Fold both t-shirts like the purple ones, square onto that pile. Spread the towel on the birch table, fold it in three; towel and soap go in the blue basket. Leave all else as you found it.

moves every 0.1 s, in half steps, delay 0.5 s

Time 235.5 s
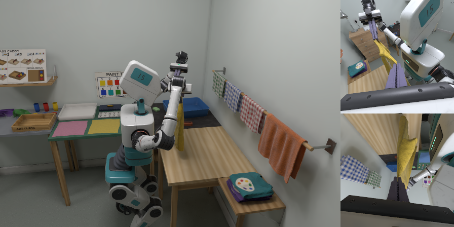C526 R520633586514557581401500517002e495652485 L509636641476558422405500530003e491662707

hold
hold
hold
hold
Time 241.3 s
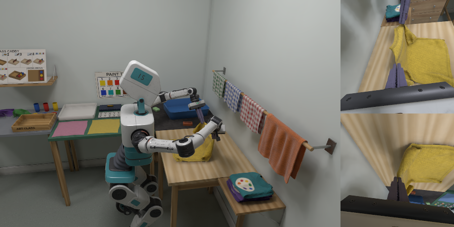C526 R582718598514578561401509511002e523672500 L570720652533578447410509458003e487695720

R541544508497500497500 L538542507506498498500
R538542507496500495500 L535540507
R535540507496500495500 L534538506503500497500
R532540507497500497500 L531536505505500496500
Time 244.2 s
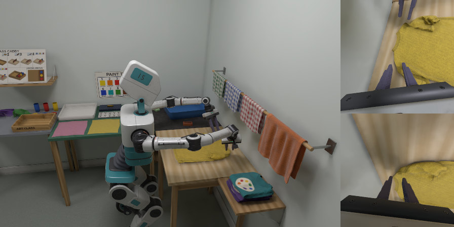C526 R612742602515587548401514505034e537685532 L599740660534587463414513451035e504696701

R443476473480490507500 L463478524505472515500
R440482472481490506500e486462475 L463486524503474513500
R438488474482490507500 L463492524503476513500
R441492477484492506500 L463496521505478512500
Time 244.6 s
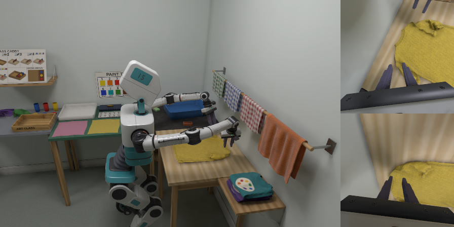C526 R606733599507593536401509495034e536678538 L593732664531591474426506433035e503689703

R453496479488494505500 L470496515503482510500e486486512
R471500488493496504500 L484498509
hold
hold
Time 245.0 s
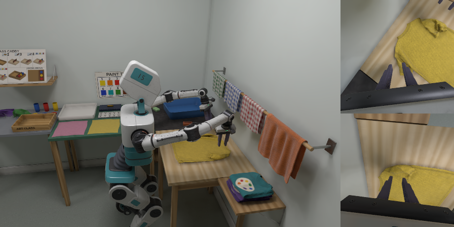C526 R593729593501598521401504486034e534670534 L585728670526595483442502419035e500685706

L500502500500500500500
hold
L500500500
R500500500500498500500
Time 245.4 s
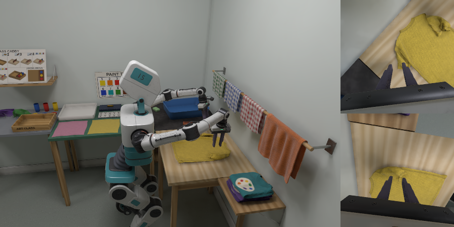C526 R585728589498599513402500482034e532666529 L580727673523597487450500413035e498683709

R500504503499492498500 L499502498500496500500
R500508506497486497500 L499506496500494500500
R498510507496482495500 L499510496500492500500
R497510508495478494500 L499510496499492498500
R495510510495476494500 L497510497499490498500
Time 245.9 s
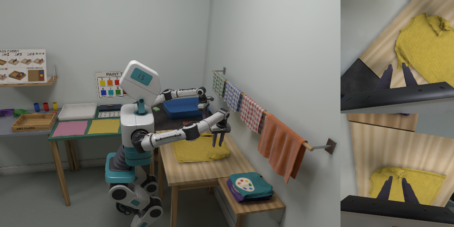C526 R585728589498599513402500482034e532666529 L580728673523597487450500413035e498683709

R498512510495474494500 L498512494499488498500
R498514510495472494500 L496514493500488500500
R496516511494470492500 L496514493500488500500
R496516511492468491500 L498512494500488497500
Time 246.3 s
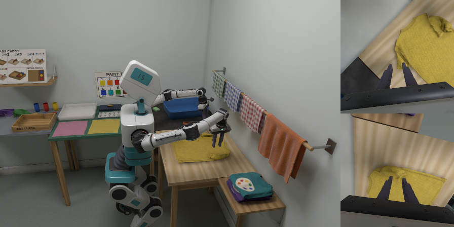C526 R585729590498599511404502473034e532666530 L580729672523597488454500411035e498684709

R496516511494468492497 L498514494500488497497
R496516511492468494500 L496516493499486498500
R496516511491466492500 L496516493500486500500
R495518512492466491500 L496514493500486500500
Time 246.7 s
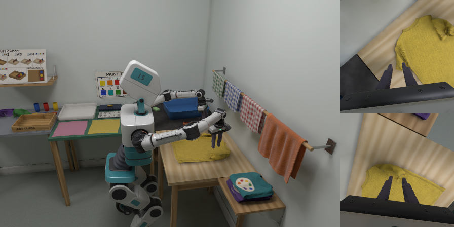C526 R584732593501600507411504454034e533667532 L579731671525596490461500408035e497685710

R495516512494468492500 L498514491499486498500
R498516513494468492500 L498514491499486498500
R496516514494468492500 L498514494499486498495
R498514513494468492500 L496514493499488498500
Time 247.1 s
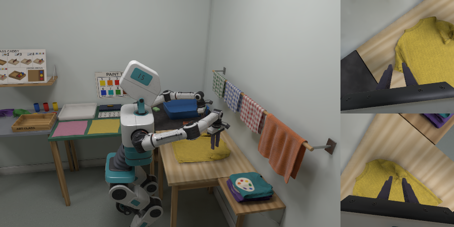C526 R583736595506600502425506434034e533667534 L579734669528596492471500404035e496687711

R498514513494470492497e498496507 L496514495500488500500
R496514511494472492500 L496514495500488500500
R496512511495472494500 L496512493500488500500
R498512510495474494500 L498510494500490497500
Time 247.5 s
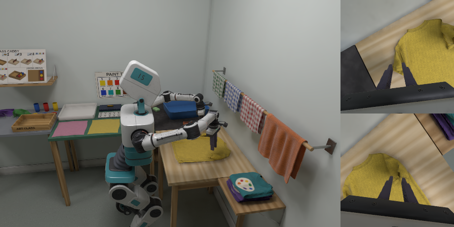C526 R582739598512599499445506416031e533668536 L578738668529596495482500402032e496688711

R498512510495478494500 L498510494500492497500
R499508508496480495500 L497510497500492500500e502498499
R498506507496484498500 L499508496500492500500e502496499
R500504503497492497500 Le500500500
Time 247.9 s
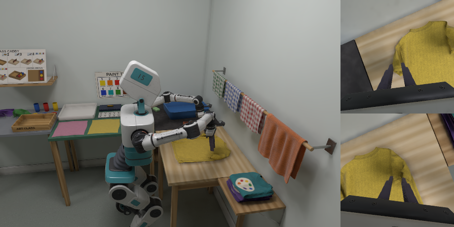C526 R582743601518598497467504406031e533668537 L577741666530595497491500400030e496689711

hold
R500500500500500500500
hold
R500502500 L500502500500500500497
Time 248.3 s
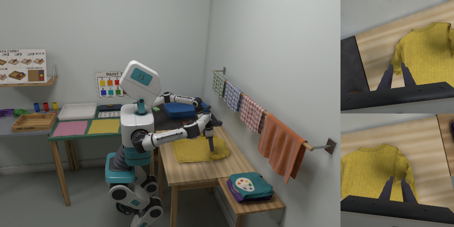C526 R581745603523597497484501401028e534668537 L576743665531595500499500400030e497690711

R497512500 L497512500
R497522500500500500497 L496522498
R496528498 L496530498500500500496
R496530498 L494532500500500500495
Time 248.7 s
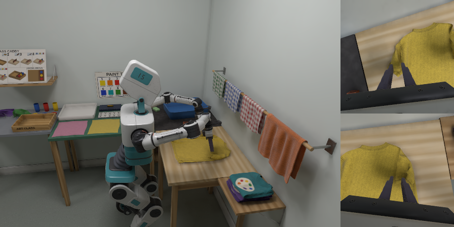C526 R581746603524597497488500401028e534668538 L576744665531595500501500400030e497690711

R494530500 L494530500
R496524501 L496526498
R497514500 L497516500
hold
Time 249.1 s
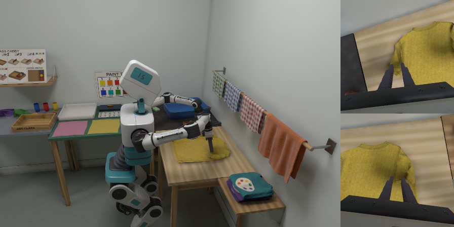C526 R581748603524597497488500401028e534669538 L576746665531595500500500400027e497691711

hold
hold
hold
hold
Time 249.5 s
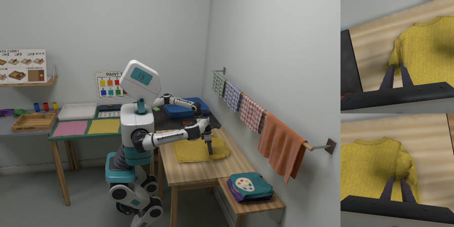C526 R580754603524597497488500401025e535672538 L575752664531595500500500400022e496694712

R500500500500500500494 L500500500500500500494
hold
hold
hold
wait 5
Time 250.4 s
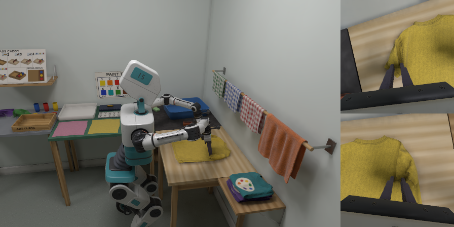C526 R580755603524597497488500401025e535672538 L575753665531595500500500400022e496694712

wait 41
R502500499500500500494 L500500500500500500497
R500500497 L500500503
R500500494500500500490 L501500504500500500492
R500500494 L501500504500500500492
R499500496500500500493 L500500506
R498500494 L500500506500500500497
R499500493500500500495
R500500494 L501500504
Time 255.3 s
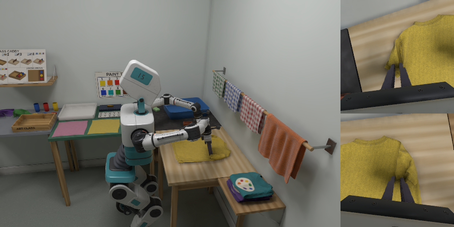C526 R580755603524597497488500401019e535672537 L575753665531595500500500400016e496694712

R499500496 L500500506
hold
R500500497
hold
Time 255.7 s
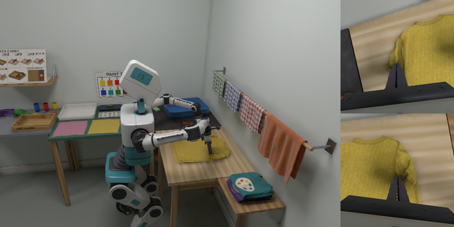C526 R579755602524597497488500401003e535672536 L575753666531595500500500400002e495694713

hold
hold
R503486497500494500500 L501494502500506500500
R505470493500490500500 L503488503500512500500
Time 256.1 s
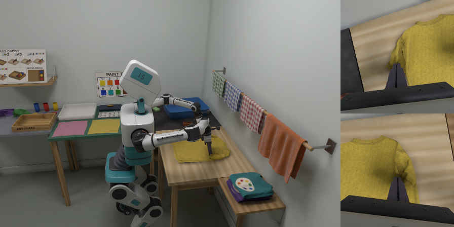C526 R579755601524597497488500401002e535671535 L575753667531595500500500400002e495694713

R508460488500486500500 L504484505500514500500
R513458484500484500500 L505484506500516500500
R519458476500484500500e498494488 L505484509500518500500e494488505
R522460471500484500500e489490472 L506484510500518500500
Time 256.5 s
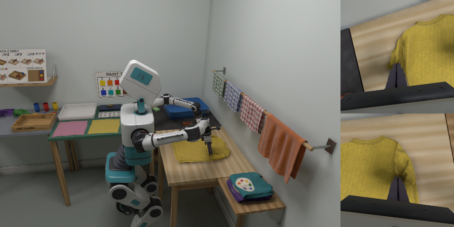C526 R579754600524597497489500401002e535671535 L575753667531595500500500400002e495694713

R524464464500482500500 L509484513500520500500
R529470460500480500500 L510486515500520500500
R533478456500480500500 L511492519500520500500
R534486453500480500500 L511496519500522500500
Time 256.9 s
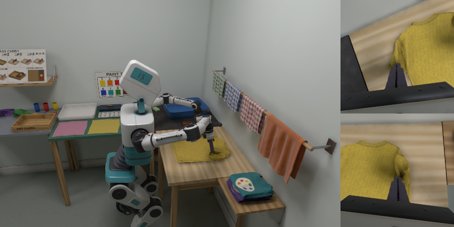C526 R582746597524597500500500400002e533669531 L576750668531595497488500401002e494693714

R535498452500480500500 L511500519500522500500
R535508452500480500500 L511504519500520500500
R532518454500480500500 L511510519500520500500
R530526458499480498500 L510512518502520499500
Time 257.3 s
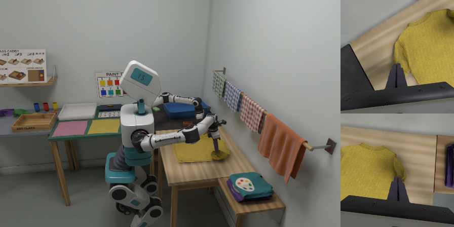C526 R588738589524597503514500401002e531668524 L578747671530595492474500404002e493692714

R526534462499480498500 L509514513502520499500
R521538469499482498500 L508516512500520500500
R518540474500484500500 L505518509500518500500
R514540480500484500500 L504518507500516500500
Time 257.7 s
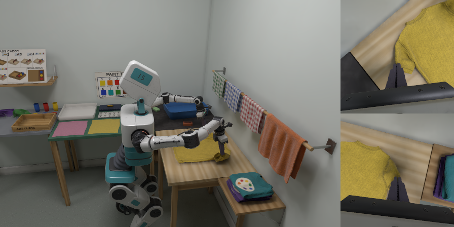C526 R595738578523597507529500404002e531671517 L580747675528595487458500409002e493693715

R511538485500486500500 L504516505500514500500
R508532491500488500500 L503512503500512500500
R505520496 L501508502500508500500
hold
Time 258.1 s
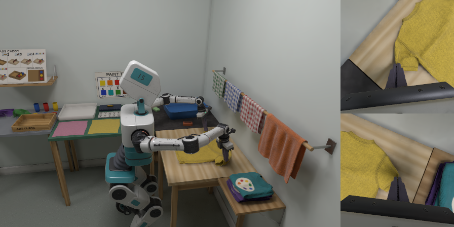C526 R600746571522597510543500410002e531676513 L582750678526595483445500417002e494695714

hold
hold
R498500501500498500510 L500500497500500500510
R498500504500498500520 L500502494500500500520
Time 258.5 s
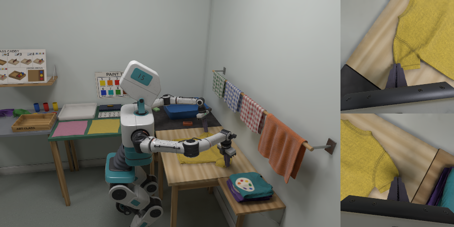C526 R603754568520597513552500414002e531681512 L583753679524595480437500423002e495697713

R498502501500500500500 L500502494
R500500497500500500513 L500500497500500500528
R500494497 L500492500
R500484500e498486501 L500486500
R497468503498504501500 L501482502500494500500
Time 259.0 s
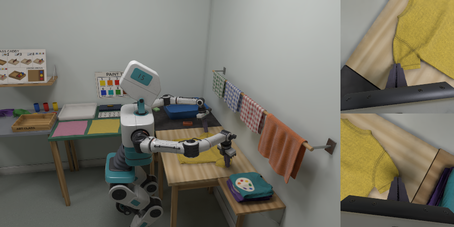C526 R602754568520597513552500415002e531682511 L583754679524595480436500423002e495697713

R492456506497506503500 L501480502500486500500
R487450509498506504500 L500476500500482500500
R483452511498508504500 L500472500500480500504
R479462515498508504500 L501472502500480500500
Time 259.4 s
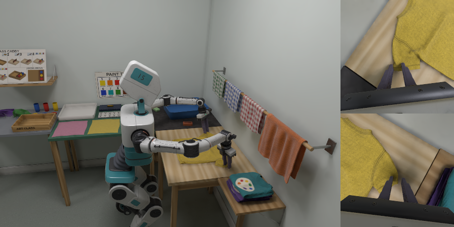C526 R602754568520597513552500415030e531681511 L583753678524595480436500423030e495697713

R471472522498506504500 L503474503500478500506e500478500
R459474529498506504500 L503474500500474500500
R450474537498506504500 L502478499500474500500
R443478544498506504500 L500486500500472500500
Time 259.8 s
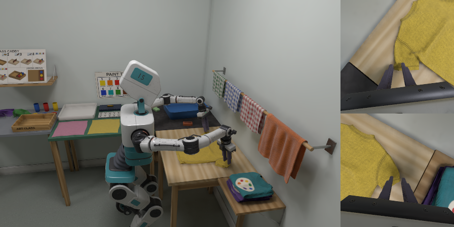C526 R601745569519598511549500413030e531676513 L583749678525595482443500418030e495694713

R435478550498506504500 L500488500500472500500
R426478558498508504500 L500490500500470500500
R420482563498508507500 L500490500502470499500
R417486566498508507500e496474535 L500490497500470497500
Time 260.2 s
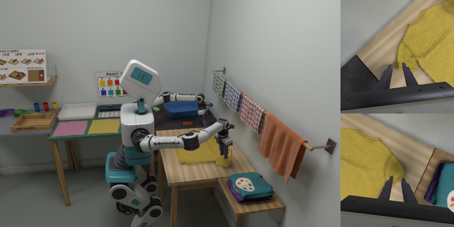C526 R594737574517598509544500410030e530671514 L583743679528595487459500409036e495690713

R414488565500508506500e494472539 L499490496499468498500e503488495
R414490565500508506500e497476542 L498490494500468500500
R417492566500506506500e500478547 L498490494502468499500
R423498563498506507500 L496494495500468500500
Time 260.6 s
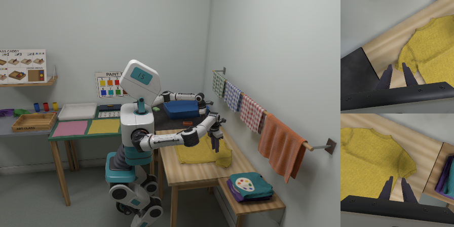C526 R580732585515599506539500408030e530666517 L583740679530595494480500402036e495689713

R426502561498506507500 L496494495500468500500
R427504559500506506500 L495494491500468500500
R430504557501506504500 L497494490500470497500
R432504556500506506500 L495496491502470499500
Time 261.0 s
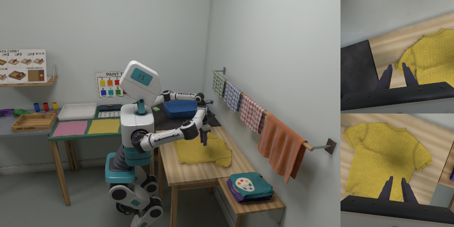C526 R561730599512599504533500406030e529661526 L583737678532595502504500400036e496686711

R435506556500506506500e490488559 L495496491500472500500
R438508553500506506500 L494496492500472500500
R439510552501506504500 L492498491500474500500
R442512549501506504500 L494498490500476500500
